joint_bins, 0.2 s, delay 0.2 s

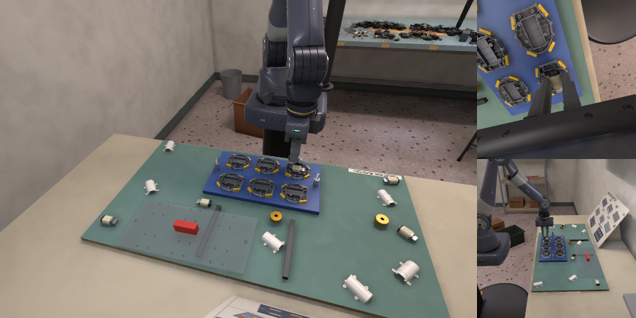R joints -15 30 107 1 44 -73, 412 98 72, 0 1 -100, -100 4 0, 17. Torso joints 473. Base. Camera 938 105 476, -74 -22 -63, -27 96 -3

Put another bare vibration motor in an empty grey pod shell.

138 132 128 128 124 116 1 128 128 128 128
